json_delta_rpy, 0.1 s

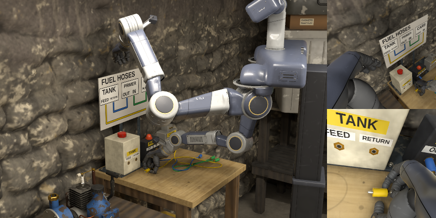R 597 -255 -4, 23 31 -92, 79 -61 -1, 13, tips 17 27 106, 17 67 108, 7 44 74, -10 40 66, -21 39 59. L 536 77 583, -14 -43 -89, -78 60 -17, 96, tips 15 12 123, 21 -106 124, 4 -106 125, -13 -107 122, -28 -104 102. Base. Camera -56 1700 907, 27 -92 -28, -96 -28 0

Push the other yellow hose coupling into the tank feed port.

{"right": {"position": {"x": -1.0, "y": 0.6, "z": -0.1}, "rotation": {"roll": -0.3, "pitch": -0.1, "yaw": 3.4}, "middle": {"middle_x": -1.0, "middle_y": -1.1, "middle_z": -0.2}}}
